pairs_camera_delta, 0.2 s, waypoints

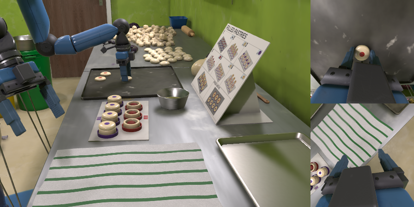R -249 34 697, 49 87 2, -53 32 -79, 94. L -132 -122 1482, 8 93 36, -18 36 -92, 47. Base. Camera 456, -1 -93 -37

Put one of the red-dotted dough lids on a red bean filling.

R: position x=+0 y=+0 z=+0 rotation rx=+0.3 ry=-0.7 rz=-0.1 | L: position x=+0 y=-2 z=-1 rotation rx=-0.2 ry=+0.3 rz=-0.8 grip=-1 | base forward=+0 left=+0 turn_left=+0.0
